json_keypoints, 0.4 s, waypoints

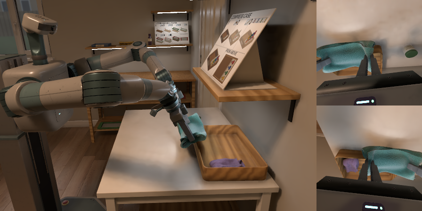R 735 -117 120, 46 11 -88, -2 99 11, 10. L 734 68 120, 46 -10 -88, 2 99 -10, 11. Base. Camera 626 -1026 594, -4 94 -33, 100 3 -3
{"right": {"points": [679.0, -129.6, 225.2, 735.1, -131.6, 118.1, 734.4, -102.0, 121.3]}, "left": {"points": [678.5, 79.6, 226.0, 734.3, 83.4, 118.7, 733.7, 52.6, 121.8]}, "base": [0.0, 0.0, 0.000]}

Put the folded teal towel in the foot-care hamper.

{"right": {"points": [779.8, -132.0, 186.1, 839.2, -133.0, 81.0, 838.4, -106.6, 83.7]}, "left": {"points": [778.3, 77.7, 186.7, 837.7, 79.5, 81.6, 837.2, 52.8, 84.3]}, "base": [0.0, 0.1, 0.000]}
